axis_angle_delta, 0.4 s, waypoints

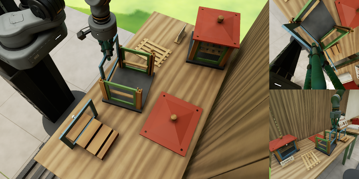R 386 159 1022, -1 0 -100, 98 21 -1, 13. Base. Camera 784 -265 1680, -27 43 -86, 86 51 -1

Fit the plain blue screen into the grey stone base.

position: -0.1 0.0 -7.5; rotation: 0.62 -0.76 -0.16 0.3; gripper: 0.0
base: 0.0 0.0 0.0
